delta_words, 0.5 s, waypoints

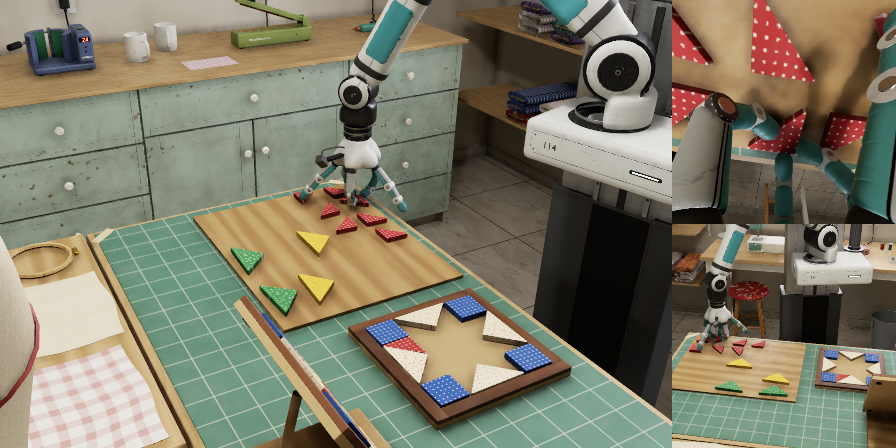R 50 711 1460, 0 100 0, 25 0 97, 25, tips 0 -21 132, 111 -36 130, 12 16 133, -12 17 133, -111 -36 131. Base. Camera 727, 0 47 88, 100 -1 0

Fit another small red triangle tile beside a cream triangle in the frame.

R right 17 up 50 near 44 close 15t500503499i489504508m498498498r502498498l510503508 B500500500
